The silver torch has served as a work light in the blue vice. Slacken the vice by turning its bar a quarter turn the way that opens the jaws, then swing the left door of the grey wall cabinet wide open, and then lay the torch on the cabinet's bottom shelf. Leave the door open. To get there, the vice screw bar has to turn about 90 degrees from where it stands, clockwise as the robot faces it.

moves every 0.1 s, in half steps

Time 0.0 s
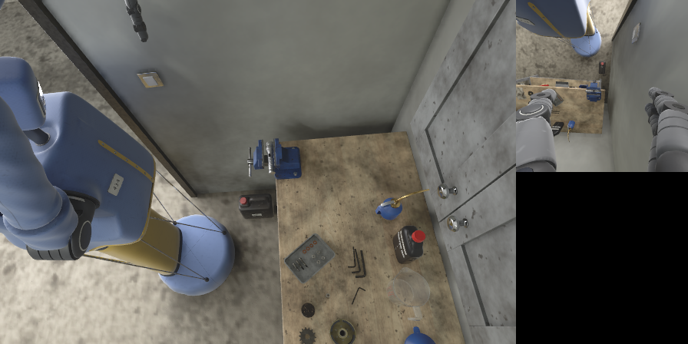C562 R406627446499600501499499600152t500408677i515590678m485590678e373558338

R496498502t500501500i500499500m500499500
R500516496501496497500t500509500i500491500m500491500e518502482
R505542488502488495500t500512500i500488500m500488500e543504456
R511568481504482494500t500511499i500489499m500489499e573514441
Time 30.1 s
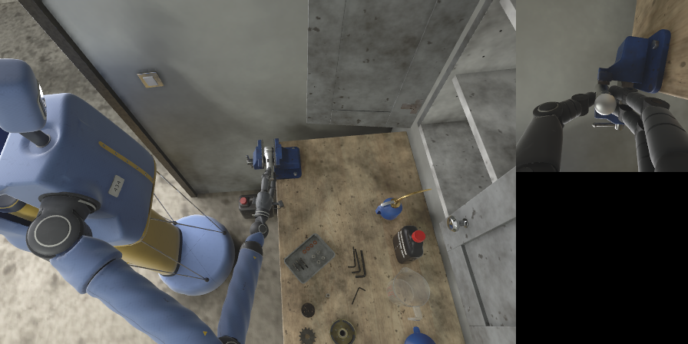C562 R473803401518505598505600494016t500480675i515520677m485519677e443734231

R499432476501502502500
R502428477501504502500e486458462
R509422473504506504500e482458460
R517414467508510507500e474462453
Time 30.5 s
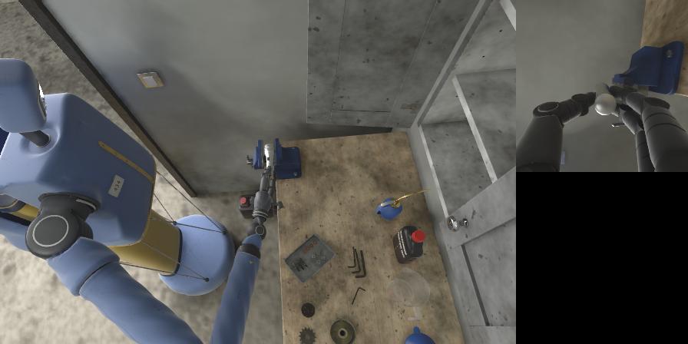C562 R474788394522504597501600496016t500480675i515520677m485519677e440725223

R520408459510516511500e464466446
R526402454511520513500e459468444
R531404451513520518500e458470447
R539408452518520522500e460472451
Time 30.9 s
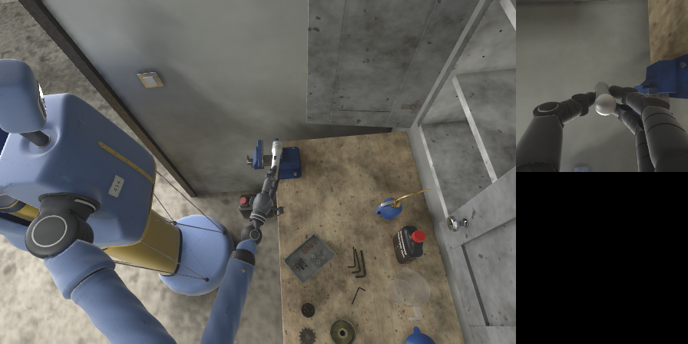C562 R481768384535500594490599504016t500480675i515520677m485519677e432717211

R542418454520518526500
R542428459522514527500
R543436461523512529500
R542438463523512529500
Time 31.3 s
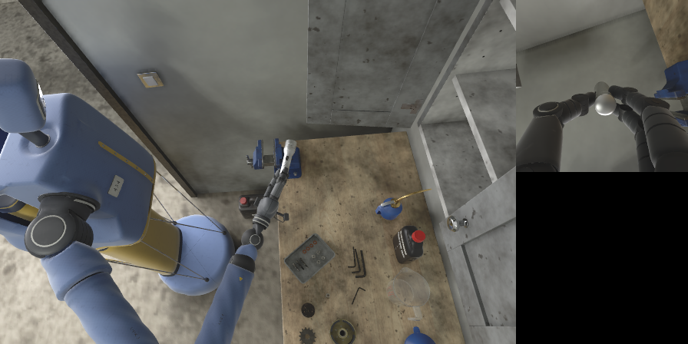C562 R491753374545495589471593521016t500480675i515520677m485519678e425713204

R542438463524514530500e478486478
R542438463524514530500e479484479
R540438464523514529500e479484479
R542438463523512529500e479480481
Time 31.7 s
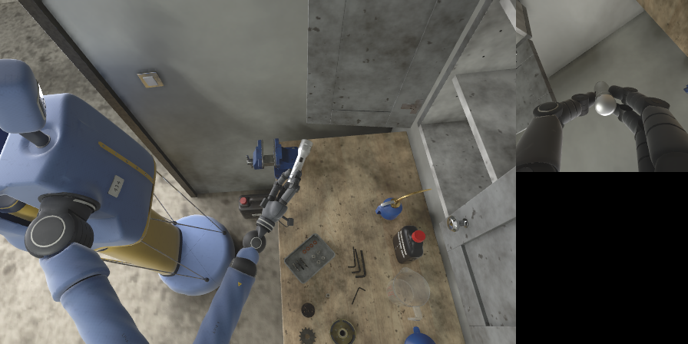C562 R500740366556491583454580539016t500480675i515520677m485518678e421709200

R542438463523512529500
R542436463523514529500
R540438464523514529500
R540438464523512529500
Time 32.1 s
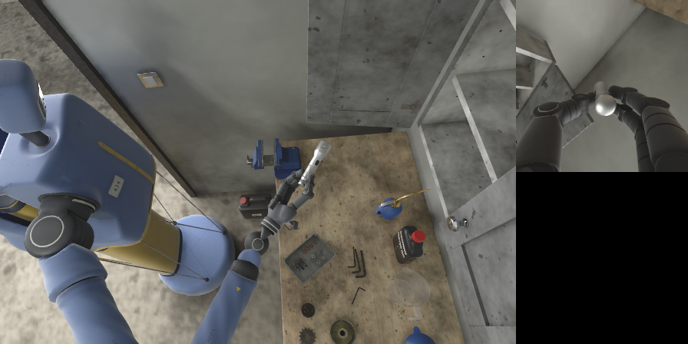C562 R510728357565491576443560556016t500480675i515520677m485518678e417704196

R540438464523512529500e483466484
R542436463523514529500
R542436463521514530500
R540436464521512530500
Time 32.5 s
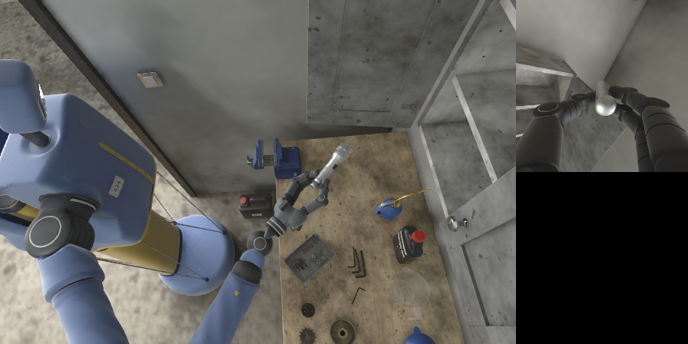C562 R520715348573494568438537569016t500480675i515520677m485518678e414697193

R540436464521512530500
R542436463523512529500
R542434463523514529500e487456491
R542436463522514531500e488452495
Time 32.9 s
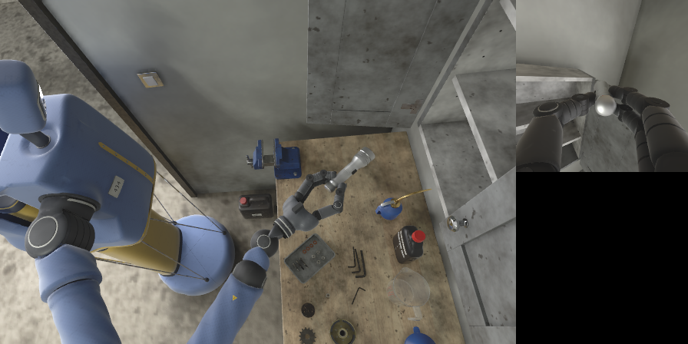C562 R530703340580500561440511579016t500480675i515520677m485518678e411689191

R542434463522512531500e489454496
R542434463521512530500e488456495
R545426464521512530500e497452504
R549420469521512528500e504454507
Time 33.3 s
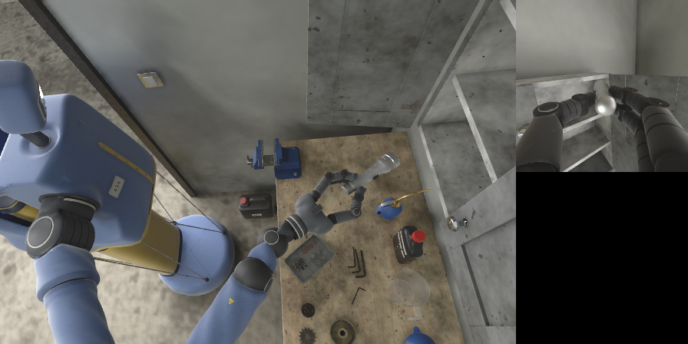C562 R540689331583509554447484583016t500480675i515520677m485518678e410678191

R550408475515510521500e508450512
R547410486510506515500e512454514
R536420496
R525438501501502502500
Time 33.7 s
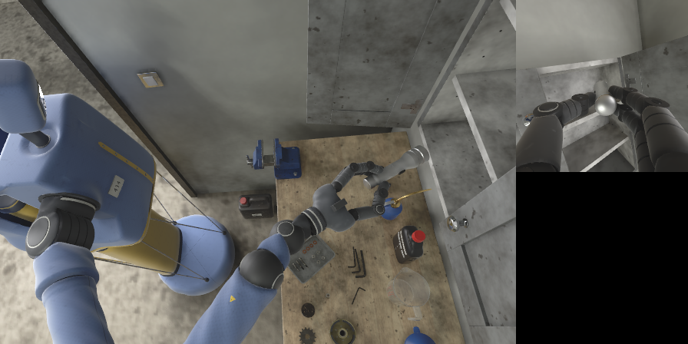C562 R549672328584513552452474584016t500480675i515520677m485518678e413668194

R510468502500502500500
R501484502
hold
hold
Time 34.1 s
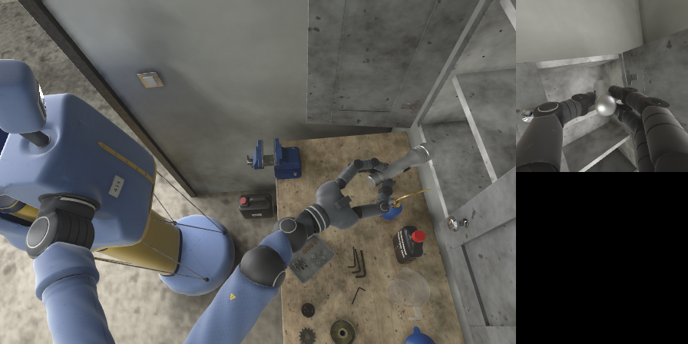C562 R550670328585513552453474584016t500480675i515520677m485518678e414666195

hold
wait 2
R496496506
hold
R496496504
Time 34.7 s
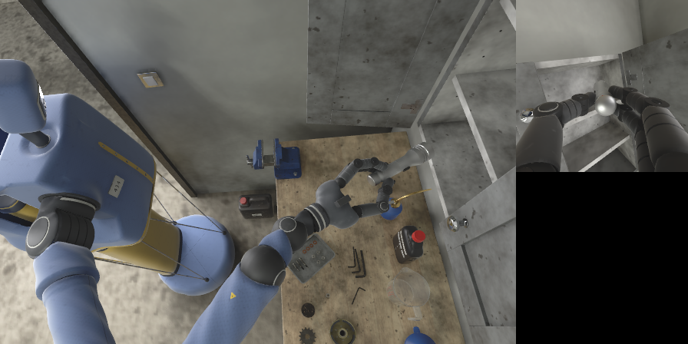C562 R550670328585513552453474584016t500480675i515520677m485518678e414666196

hold
hold
R523498511501500497500
R550500520503500496500
R572506527502500495500e546504535
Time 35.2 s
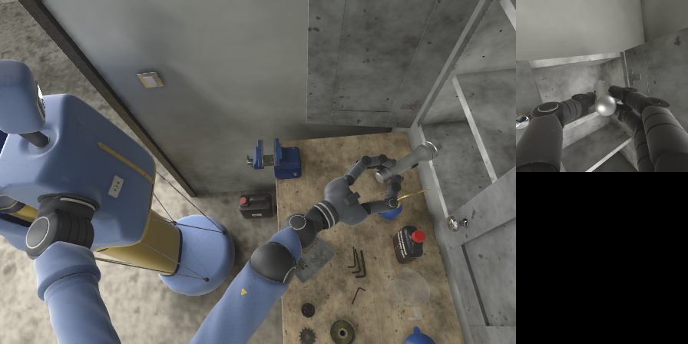C562 R557670331585512552452474584016t500480675i515520677m485518678e418667198

R579506528502502495500e547504537
R579502528504502494500
R578504526
R577506524
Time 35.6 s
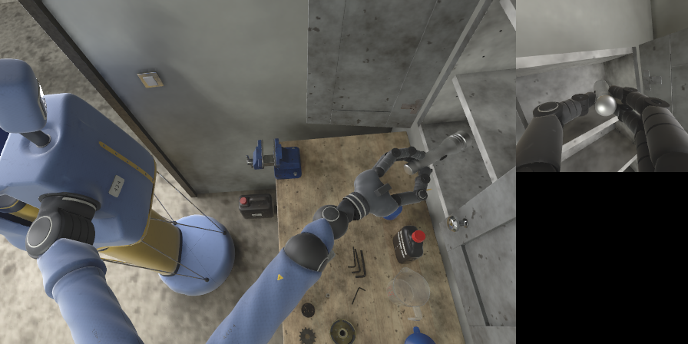C562 R576673335585509551452474584016t500480675i515520677m485518678e429668207

R575504525e552506550
R577506529e551504553
R576508527e549506554
R566512525498500501500e546510551
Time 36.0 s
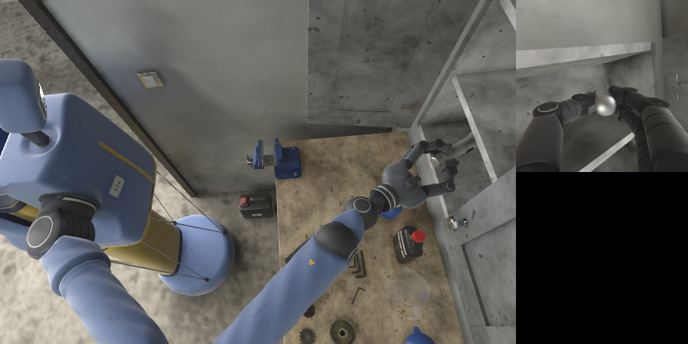C562 R593675341585509552452474584016t500480675i515520677m485518678e440668219

R552510519497500504500e534504541
R531512513495498507500e525498532
R514514506494498510500
R506516504493498513500
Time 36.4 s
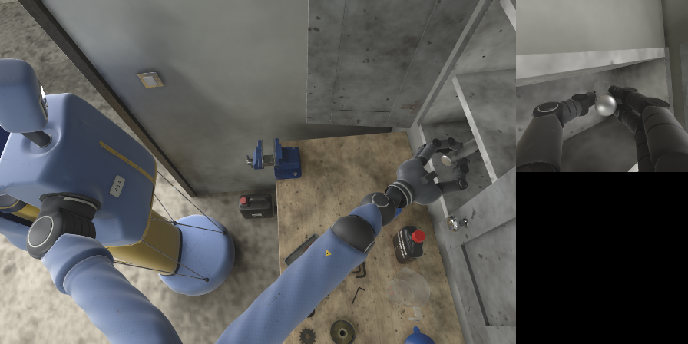C562 R599679343583517553452474584016t500480675i515520677m485518678e445667225

R504516504493496513500
R505518506493496513500
R504516504493496513500
hold
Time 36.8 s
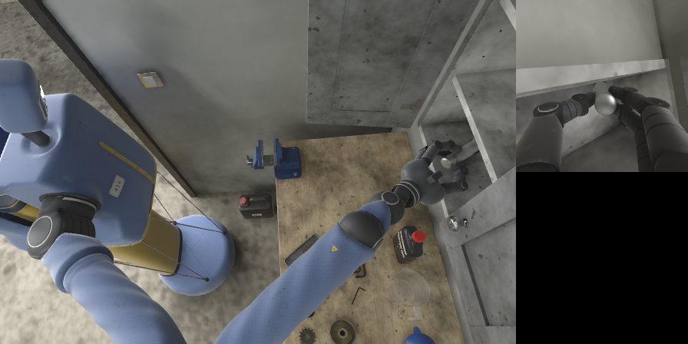C562 R601684343580527554452474584016t500480675i515520677m485518677e446664228

R497500504497500504500
hold
hold
hold
R497502504
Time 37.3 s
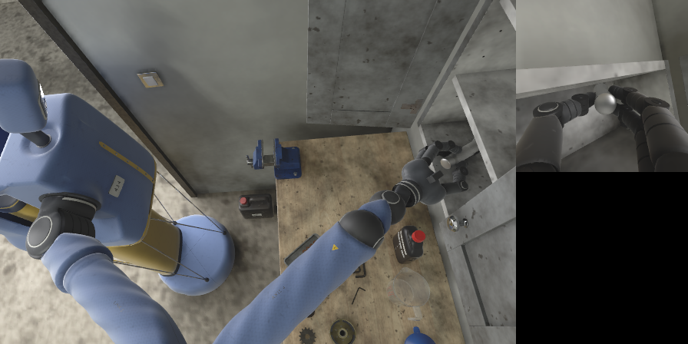C562 R601684343580528554452474584016t500480675i515520677m485518677e447664229

R497506504
R496508502
R496508502
R497510504
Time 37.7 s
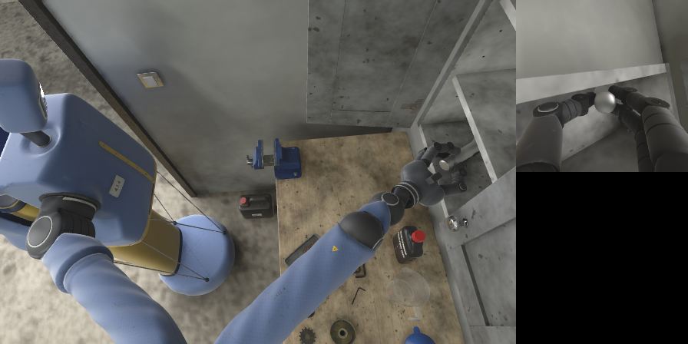C562 R601686343580527554452474584016t500480675i515520677m485518677e447665228

R497510504
hold
R499494503498500501500
hold
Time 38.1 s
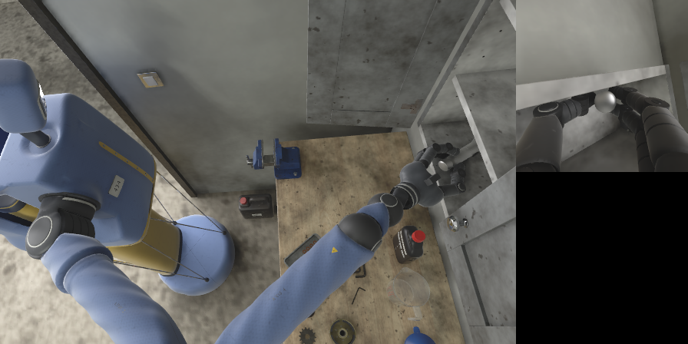C562 R601686343580526554452474584016t500480675i515520677m485518677e447666228

hold
hold
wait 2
R495498503499500503500t500513495i500489496m500489496
Rt500500501i500499500m500499500
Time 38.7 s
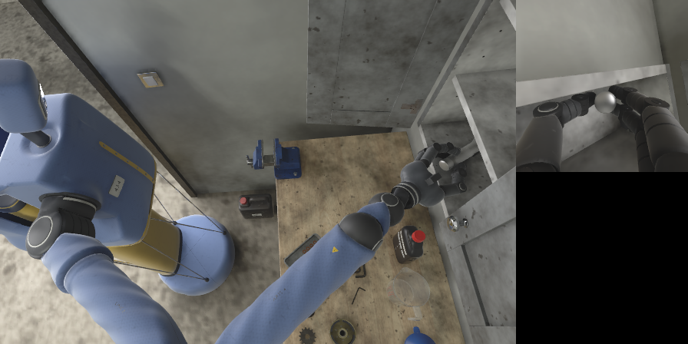C562 R601686343580527554452474584017t500480675i515520677m485518677e447666228

R494496501t500499500i500501500m500501500
Rt500498499i500503499m500503500
R494492501498500501500t500497499i500504499m500504500
R491492500t500492500i500508500m500510500
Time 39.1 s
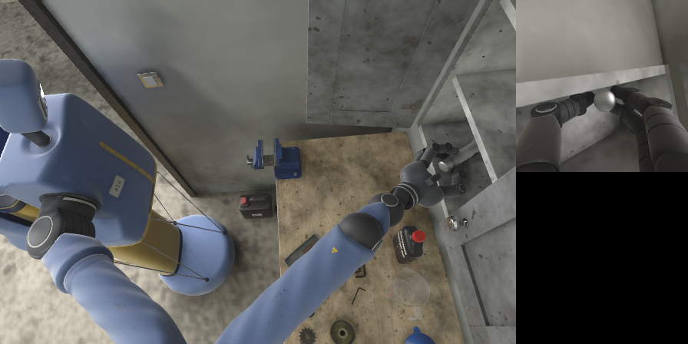C562 R600686343580528554452474584023t500476676i515524677m485521677e446665228

R480490492t500488501i500511501m500511501
R467486483t500492501i500508501
R457482477i500504500
R451480478m500502500
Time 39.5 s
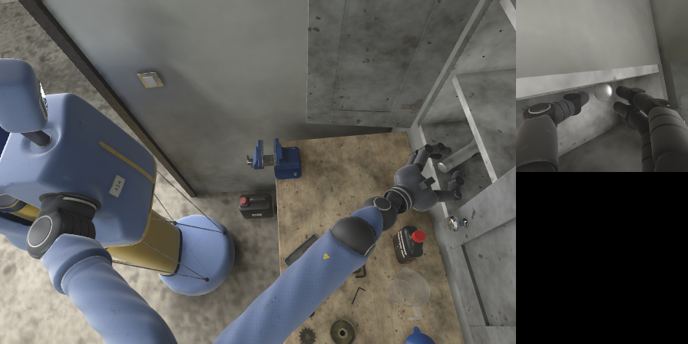C562 R595684339580528553453474584043t500466677i515533678m485532678e442665223

R439478481e468494462
R427478487e461492457
R414474489e454492452
R406470491e451494451
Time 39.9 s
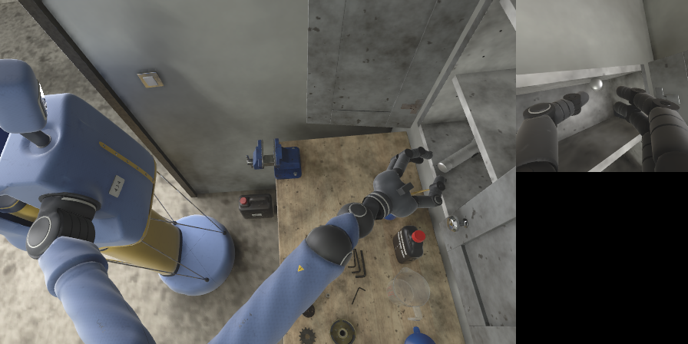C562 R580680335580528553453474584044t500466677i515533678m485532678e434663213

R403468488e449496452
R405472489e448494454
R419474489
R435480495
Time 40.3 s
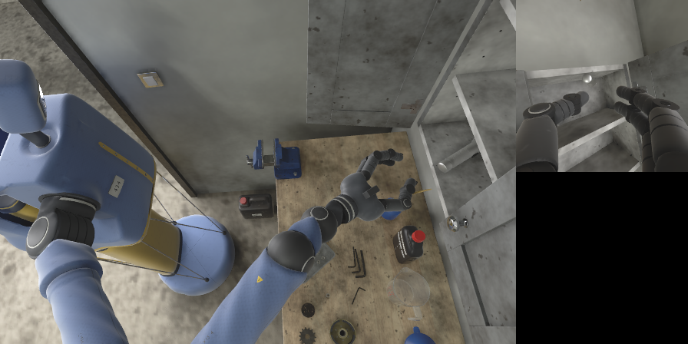C562 R561674332580527553453474584044t500466677i515533678m485533678e423661204

R464488500
R488494504
R498498505
hold
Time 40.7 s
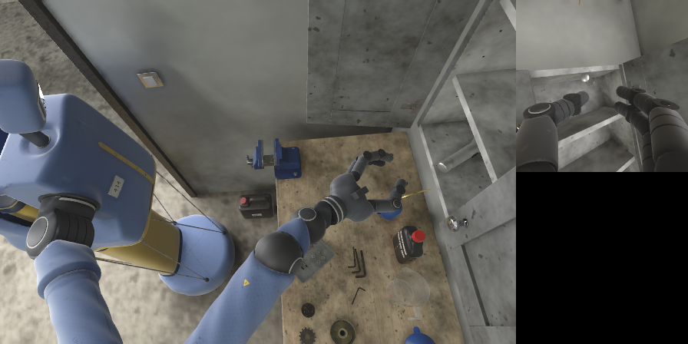C562 R557673332580528554452474584044t500466677i515533678m485533678e421660202

hold
hold
R494494501
hold
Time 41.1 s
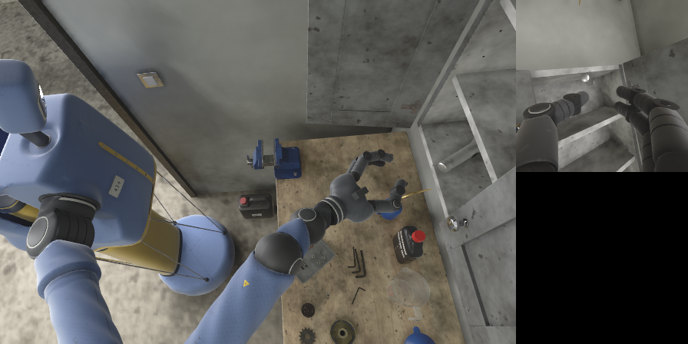C562 R557673331580528554452474584044t500466677i515533678m485533678e420660202

hold
hold
hold
hold
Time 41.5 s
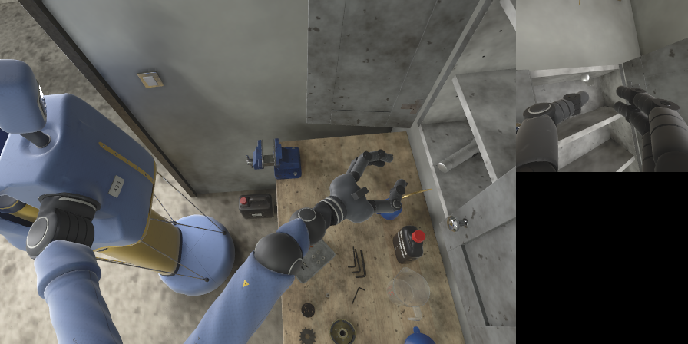C562 R557673331580528554452474584044t500466677i515533678m485533678e420660202

hold
hold
hold
hold
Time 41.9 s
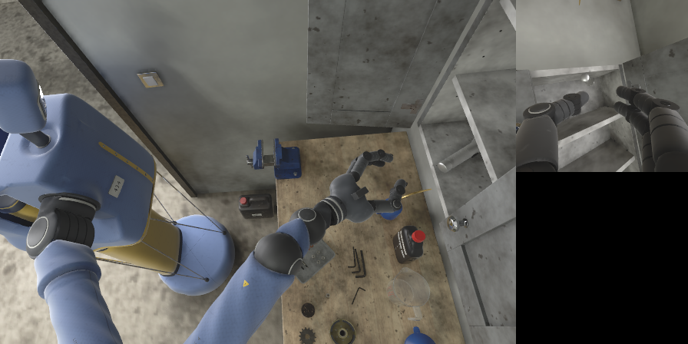C562 R557673331580528554452474584044t500466677i515533678m485533678e420660202

done
